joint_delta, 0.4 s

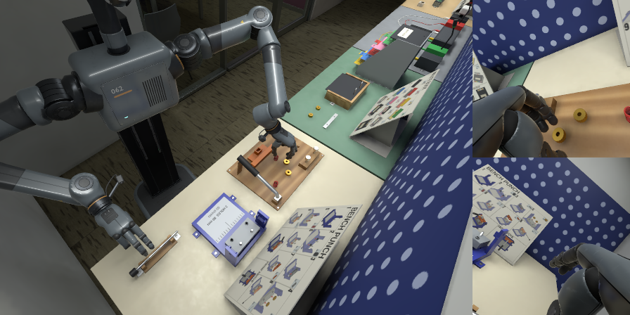R joints -18 89 -23 136 -28 -36 103, 479 -244 140, 49 8 -87, 86 13 50, 96, tips 17 -13 122, 29 106 123, 6 107 125, -13 40 67. L joints 74 97 -96 115 -130 56 -82, 494 384 70, 3 -4 -100, -74 -67 0, 38, tips 17 -20 124, 26 -74 125, 6 -74 124, -13 -40 67. Torso joints 672. Base. Camera 821 -183 874, -44 40 -80, 64 77 4

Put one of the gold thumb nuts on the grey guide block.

Rt500500500i500500500m500500500r500500500 L488495497472499483499501t500500500i500500500m500500500r500500500 B500500500
